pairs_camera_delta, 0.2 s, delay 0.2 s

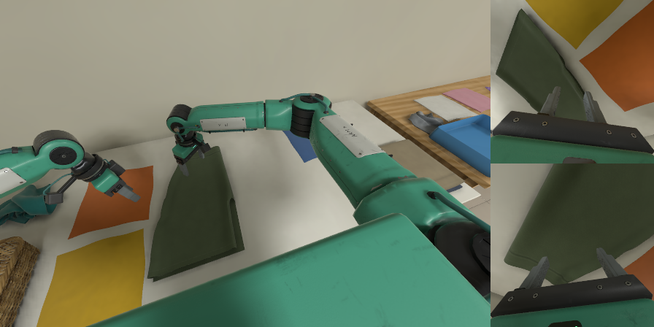R -201 1 696, -4 64 76, -45 67 -59, 90. L -350 92 544, 25 59 77, -76 -37 53, 44. Base. Head -18 50. Camera 627, 0 -64 -77

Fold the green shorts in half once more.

R: position x=+30 y=-19 z=+12 rotation rx=-1.9 ry=+8.7 rz=+13.6 grip=-8 | L: position x=-2 y=-19 z=+21 rotation rx=+2.2 ry=+1.6 rz=+2.4 | base forward=+0 left=+0 turn_left=+0.0
